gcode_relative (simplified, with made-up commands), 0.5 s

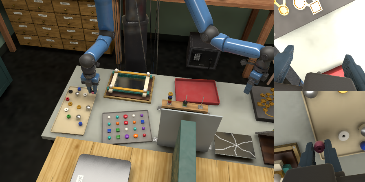R 360 -329 59, 0 0 -100, -33 -94 0, 21. L 548 529 137, 0 0 -100, 57 -82 0, 94. Base. Camera 1338 -244 1078, -67 12 -73, 17 99 0

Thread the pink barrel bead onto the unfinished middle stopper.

T1 G91 G1 X26.9 Y85.5 Z58.2 A-0.1 B-3.3 C0.3 S12.3
